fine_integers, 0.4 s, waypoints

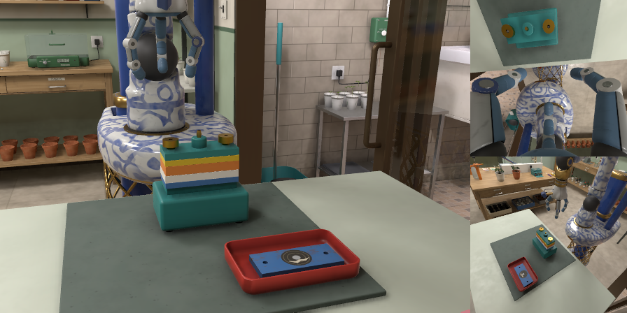R 364 -25 257, 0 1 -100, -59 -81 -1, 79, tips 0 -48 146, 41 24 147, -41 24 146. Base. Camera 1204 -159 365, -91 29 -30, 30 95 1
36351,-2481,25717,-29793,9655,57,7943,0,-4782,14642,4130,2373,14674,-4128,2391,14631,0,0,0

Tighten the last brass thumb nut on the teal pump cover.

done
